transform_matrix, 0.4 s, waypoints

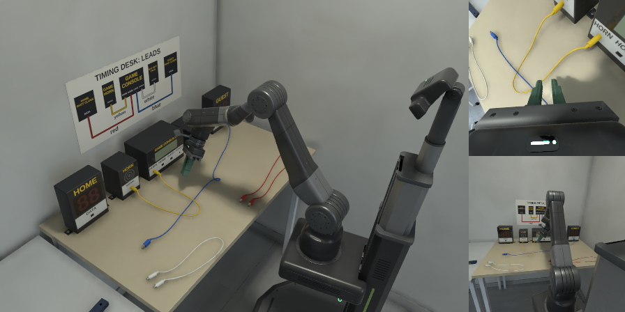R 643 -59 92, 15 50 -85, 69 -67 -27, 18. Base. Camera 11 1055 1131, 28 -75 -60, -92 -38 4
matrix: 0.710 0.687 0.155 0.643 0.544 -0.674 0.500 -0.059 0.448 -0.270 -0.852 0.092; gripper: 0.018
base: 0.000 0.000 0.000

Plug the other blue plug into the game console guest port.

matrix: 0.520 0.847 -0.113 0.640 0.748 -0.387 0.539 0.090 0.412 -0.364 -0.835 0.087
